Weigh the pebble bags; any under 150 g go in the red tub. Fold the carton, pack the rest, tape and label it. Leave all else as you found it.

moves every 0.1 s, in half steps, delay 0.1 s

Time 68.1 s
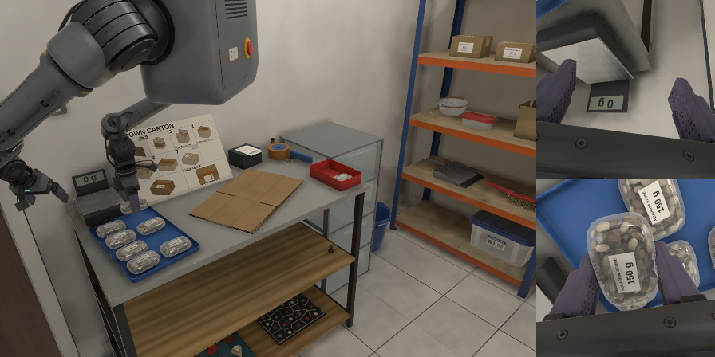C527 R382664521499600500551500414055e425573578 L319645509498582557400500496094e364562414

R593506431500468500500
R578518440500474500500
R553538459500480500500
R525562479500490500500
R508570494
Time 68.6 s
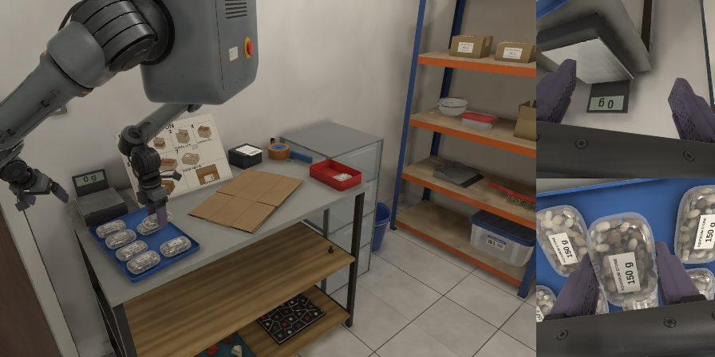C527 R405668504500600500573500431055e429580572 L319645509498582557400500496094e364562414

R502560499e502508490
R498540501
R496518502
hold
R501500502
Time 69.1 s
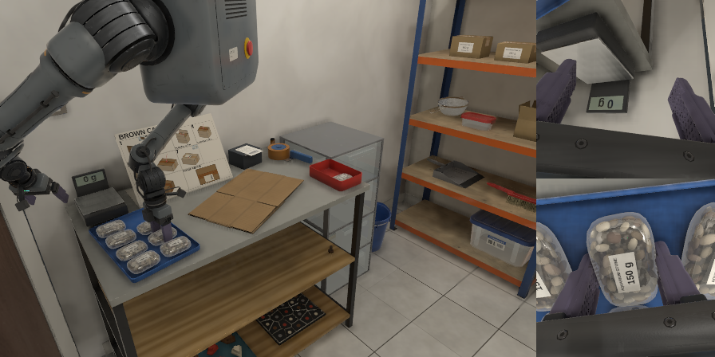C527 R406682503500600500573500432055e430583569 L319645509498582557400500496094e364562414

hold
hold
R500500500500498500521
hold
hold
hold
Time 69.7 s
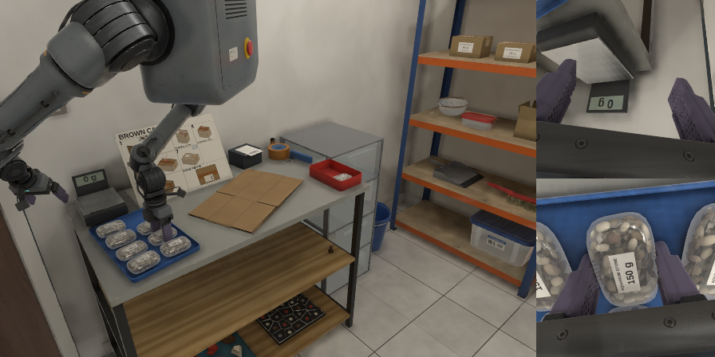C527 R406682503500600500574500432055e430582569 L319645509498582557400500496094e364562414

hold
hold
R500496500
R500472500
R498446501
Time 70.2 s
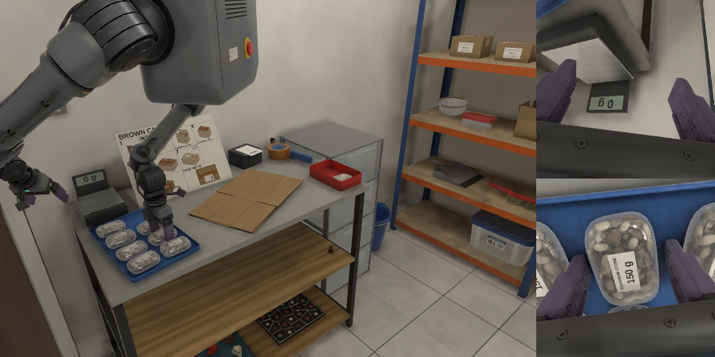C527 R406681503500600500574500432076e430582569 L319645509498582557400500496094e364562414

R488444490500502500500
R473456477
R452478456502504499500
R435498443502504499500
R428504433499504498500
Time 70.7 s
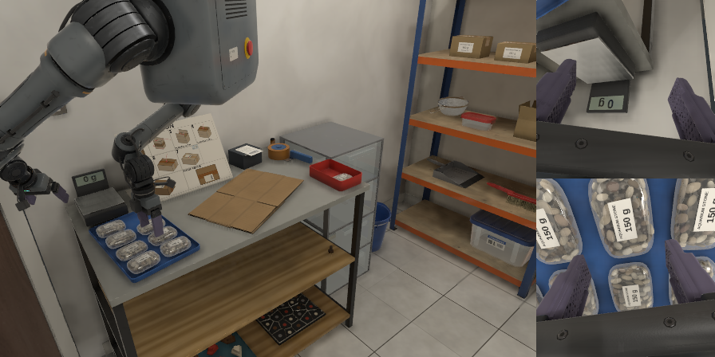C527 R398670496500600500572500431076e426582566 L319645509498582557400500496094e364562414

R432504437500506500500
R456502459
hold
R499500503
hold
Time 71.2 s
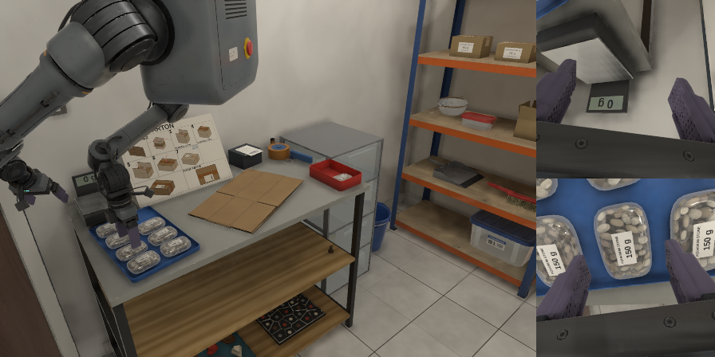C527 R386671485500600500570500429076e417582550 L319645509498582557400500496094e364562414

R500502500
R500520500e497498499
R503540501
R500548500
R502548499
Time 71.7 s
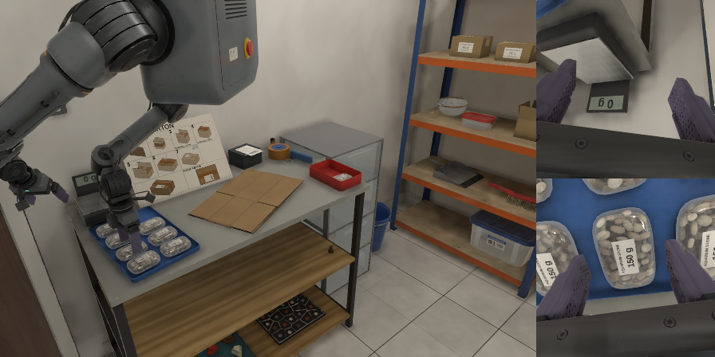C527 R386677486500600501570500429076e417582550 L319645509498582557400500496094e364562414

R502530499
R502510499
hold
hold
R500500500500502500464
hold
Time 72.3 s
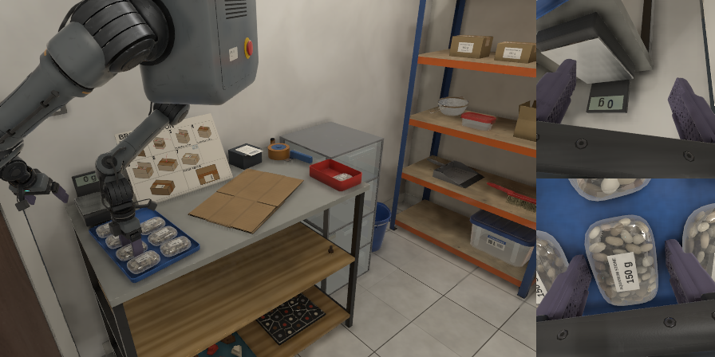C527 R387682485500600500570500429076e418583548 L319645509498582557400500496094e364562414

hold
hold
hold
hold
R500482500
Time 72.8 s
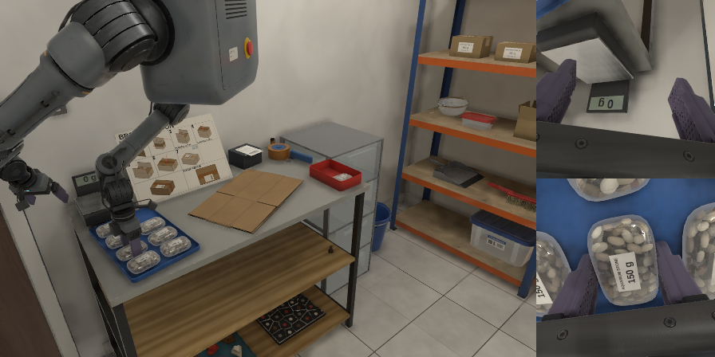C527 R387682485500600500569500428056e418583548 L319645509498582557400500496094e364562414

R500446500
R495424504
R489424514500504500500
R475442536500512500500
R453468567500522500500e489476541
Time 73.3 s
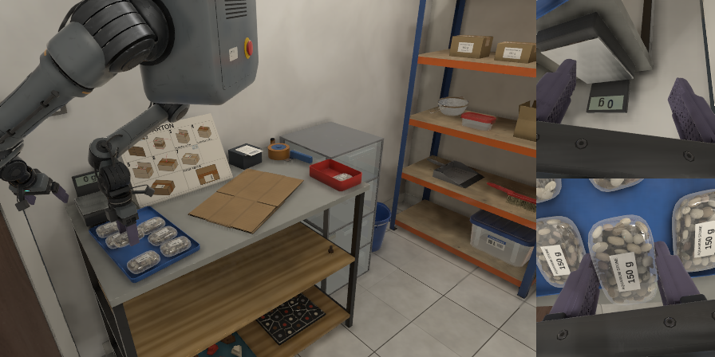C527 R386668487500600500569500427055e417581552 L319645509498582557400500496094e364562414

R436488589499528498500
R430494598499532498500
R431498600500534500500
R429500601501532502500
R430500603501532502500
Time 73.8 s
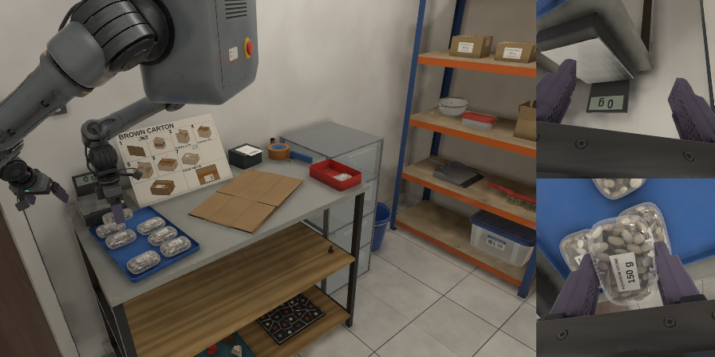C527 R369664510500600500547500412055e416575564 L319645509498582557400500496094e364562414

R430498603500534500500
R429498601500534500500
R429500601501532502500
R434504594501530502500
R441512584500528500500
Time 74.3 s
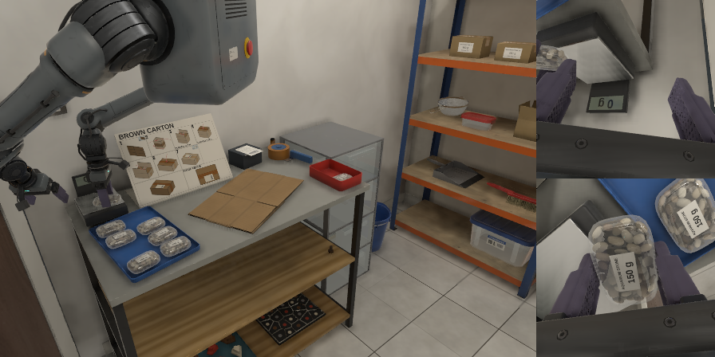C527 R350664539500600500517500401055e412568569 L319645509498582557400500496094e364562414

R458526560500520500500
R480536527
R496534506503502501500
R502520499
hold
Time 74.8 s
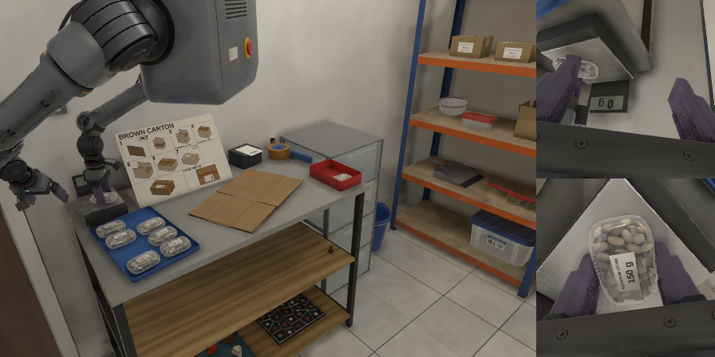C527 R340671552500600500501500400055e405565560 L319645509498582557400500496094e364562414

hold
hold
R499500498500500500521
hold
hold
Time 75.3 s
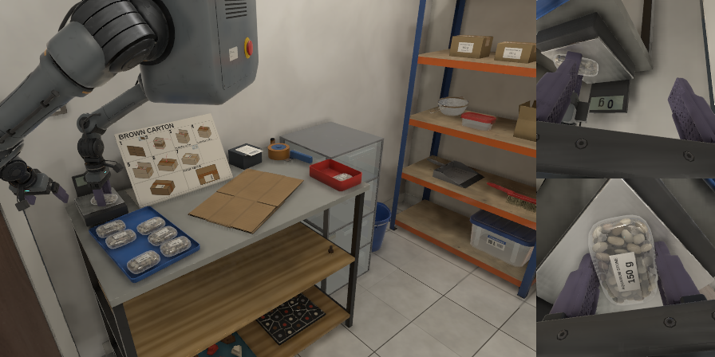C527 R341672552500600500501500400055e405566560 L319645509498582557400500496094e364562414

hold
hold
hold
hold
hold
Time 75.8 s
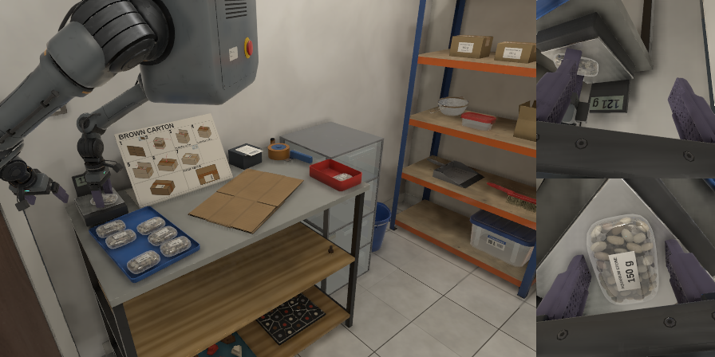C527 R340672552500600500501500400076e405566559 L319645509498582557400500496094e364562414

hold
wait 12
R500500500500500500464
hold
hold
hold
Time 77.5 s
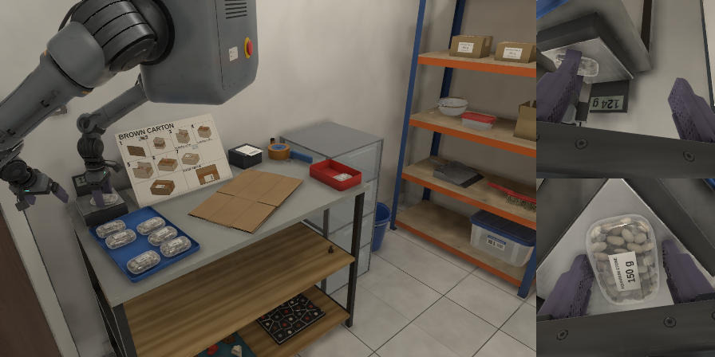C527 R340672552500600500501500400063e405566560 L319645509498582557400500496094e364562414

hold
hold
R504490498500498500500
R514462493500496500500
R537446489500492500500
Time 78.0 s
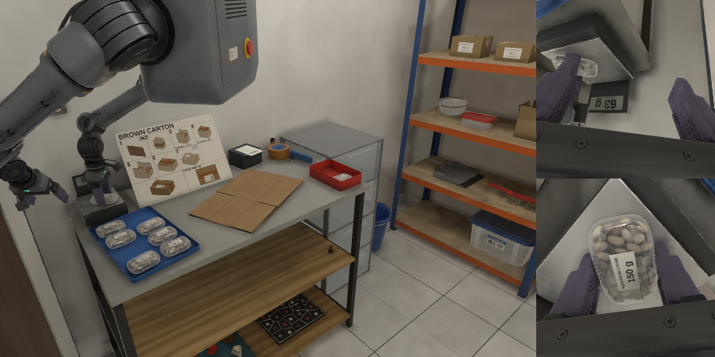C527 R341670551500600500502500400055e405566561 L319645509498582557400500496094e364562414

R570462479500486500500e556510575
R596484469499482498500
R611492464499478498500
R615494471499478498500
R617496485499482498500
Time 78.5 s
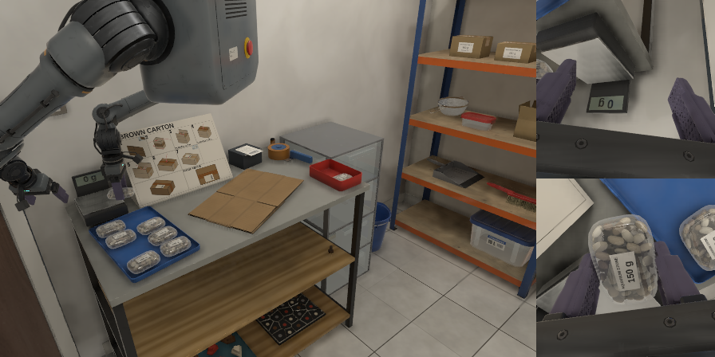C527 R364662544500600501518501402055e422569580 L319645509498582557400500496094e364562414

R617498499499484498500
R615498513499486498500
R615500527500490500500
R616500537498492501500
R615502544497494499500e590458557
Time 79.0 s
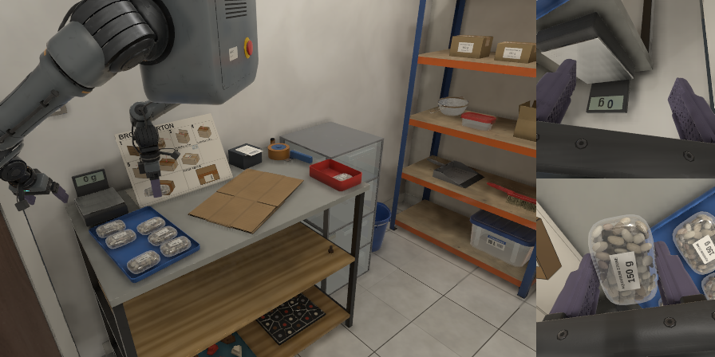C527 R396661547500600500531501405055e444569594 L319645509498582557400500496094e364562414

R614502547499494498500e585450552
R613502545500494500500e589444546
R615502544500494500500e586436540
R614500547500494500500e578428533
R614500547500496500500
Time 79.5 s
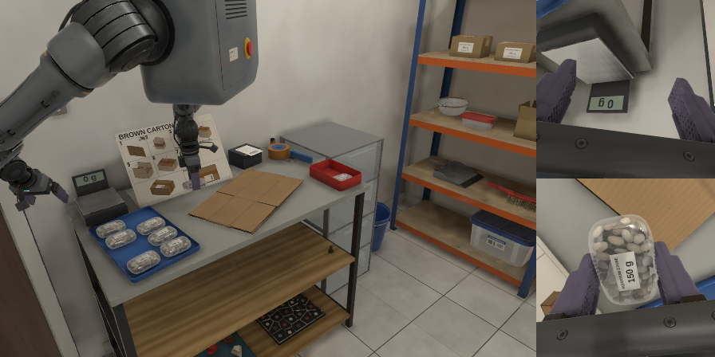C527 R429662560500600500537500407055e469555608 L319645509498582557400500496094e364562414

R613502545500496500500
R615502544498494501500
R613500545498494501500
R614500547500494500500
R614500547500494500500
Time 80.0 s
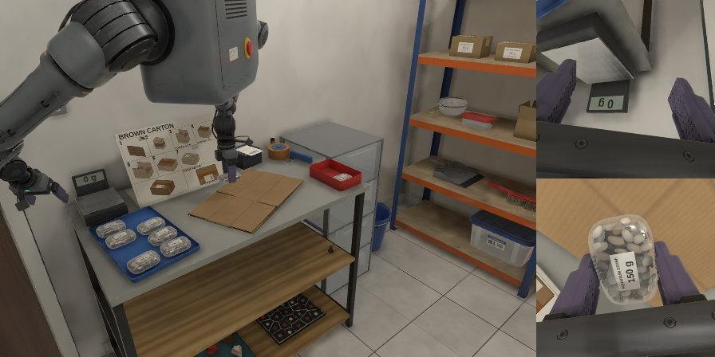C527 R461662573500600500541500409055e486534613 L319645509498582557400500496094e364562414

R614502547501494502500
R614502547501494502500
R613500545500494500500
R613500545500496500500
R614500547500496500500
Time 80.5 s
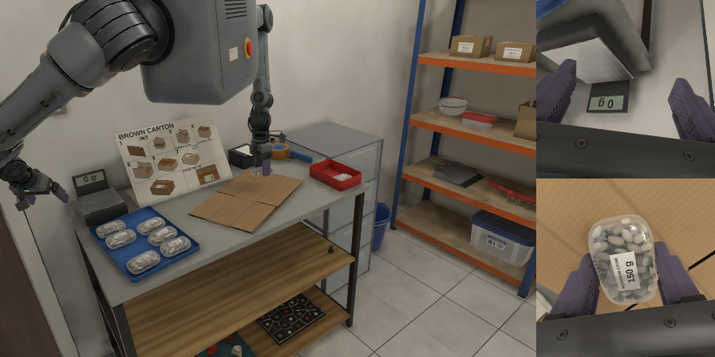C527 R492663586500600500547500412055e491522614 L319645509498582557400500496094e364562414

R616500546500494500500
R615502544500494500500
R613502545502494499500
R613500545502494499500
R616500546500494500500
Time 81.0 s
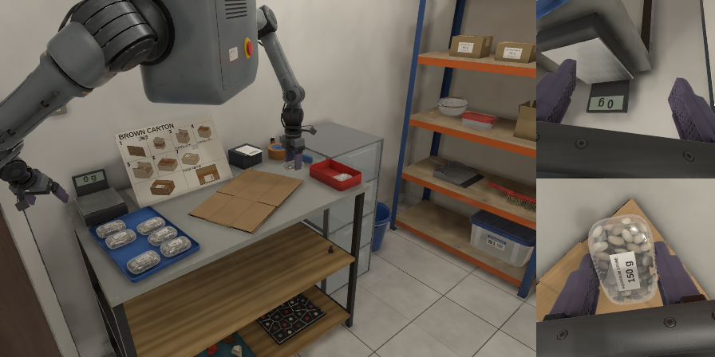C527 R524663599500600500551500414055e494525613 L319645509498582557400500496094e364562414

R616502546500494500500
R613502545502494499500
R613500545502496499500
R604500541502496499500
R561500524
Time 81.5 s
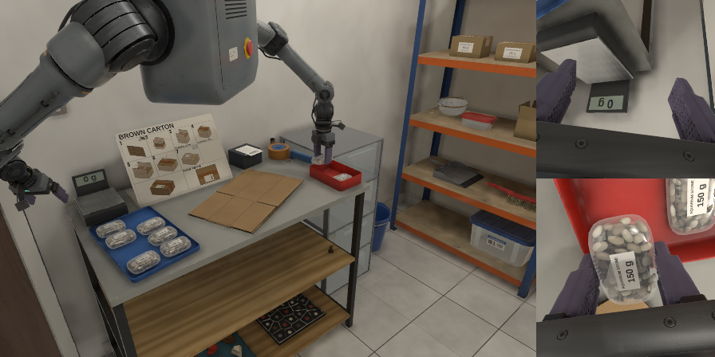C527 R556664611500600500556500417055e503538606 L319645509498582557400500496094e364562414

R518500509
hold
R498500501500500500500
hold
R500506500e496512497
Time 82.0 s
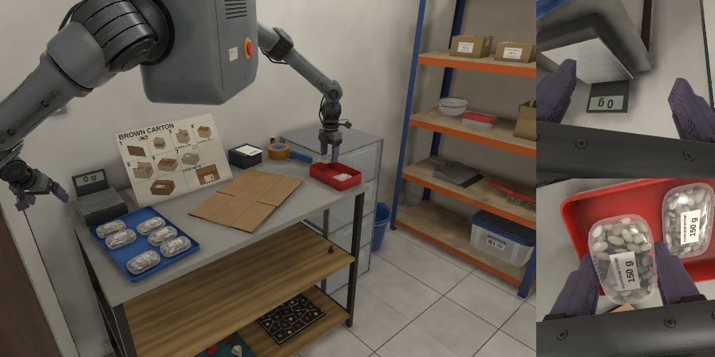C527 R561664613500600500557500418055e508543602 L319645509498582557400500496094e364562414

R500530500
R498556501
R499566498
R502562499
R501548502
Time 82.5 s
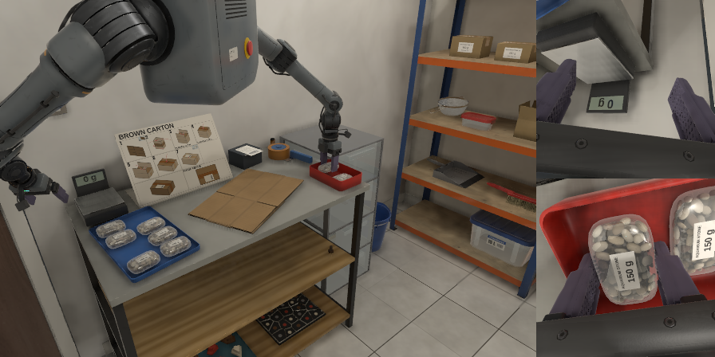C527 R561676613500600500557500418055e510552596 L319645509498582557400500496094e364562414

R503530501
R501512502
hold
hold
R500500500
R500500500
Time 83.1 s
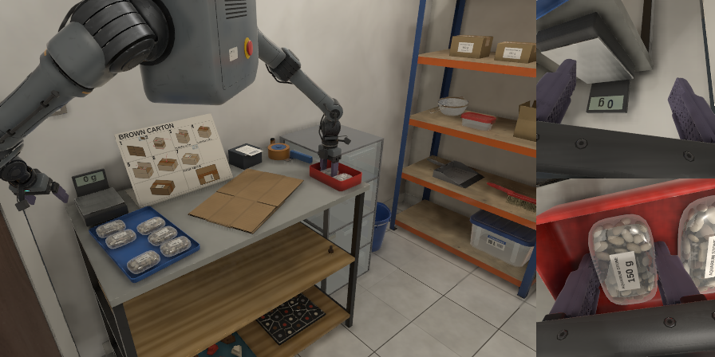C527 R561682613500600500557500418055e513559590 L319645509498582557400500496094e364562414

R500500500500500500513
hold
hold
hold
R500492500
R500460500
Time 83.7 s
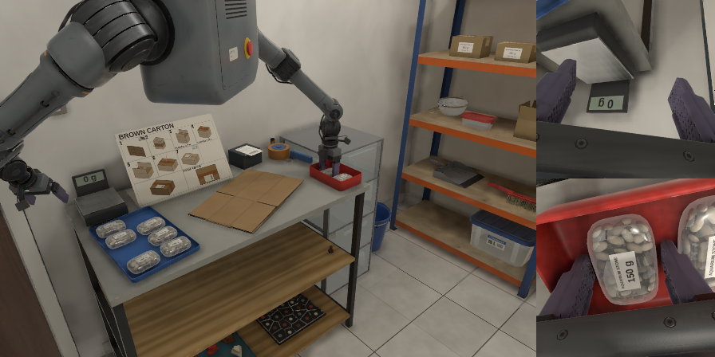C527 R561682613500600500557500418068e513559590 L319645509498582557400500496094e364562414

R497430499
R491422495
R477436480
R448466452498498501500
R422490431498496501500
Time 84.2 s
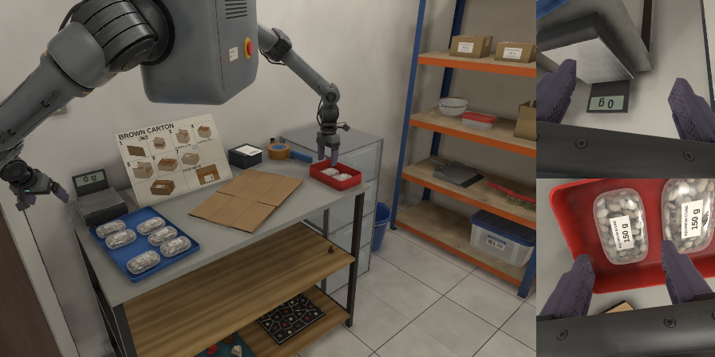C527 R557665610501600501557500418068e506543603 L319645509498582557400500496094e364562414

R412500420498496501500
R412500420500496500500
R412500420
R412500418498498501500
R412500418498496501500
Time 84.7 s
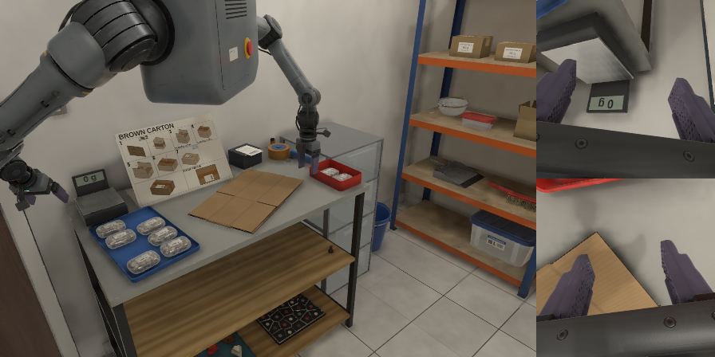C527 R533665588500600501559500420068e498533610 L319645509498582557400500496094e364562414

R412500420
R412500420500498500500
R412500420500496500500
R412502420
R412502420498498501500e487536495
